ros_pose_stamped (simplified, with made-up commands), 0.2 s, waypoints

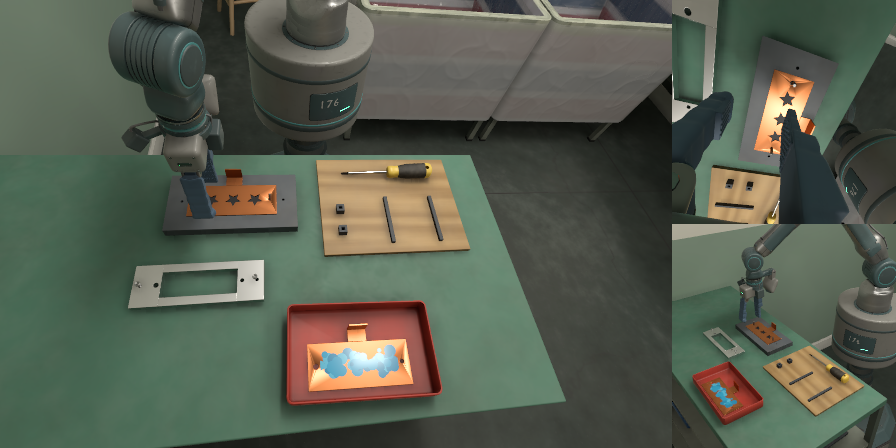R 397 -398 100, -7 3 -100, -92 38 8, 61. Base. Camera 818 -426 604, -41 33 -85, 47 88 11
pose: {position: {x: 0.3969, y: -0.3983, z: 0.1002}, orientation: {x: 0.556, y: -0.830, z: -0.031, w: 0.021}}
gripper: {position: 0.0608}
base: {forward: 0.0000, left: 0.0000, turn_left: 0.000}

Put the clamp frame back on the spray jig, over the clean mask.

pose: {position: {x: 0.4317, y: -0.4352, z: 0.0961}, orientation: {x: 0.552, y: -0.832, z: -0.046, w: 0.030}}
gripper: {position: 0.0751}
base: {forward: 0.0000, left: 0.0001, turn_left: 0.000}
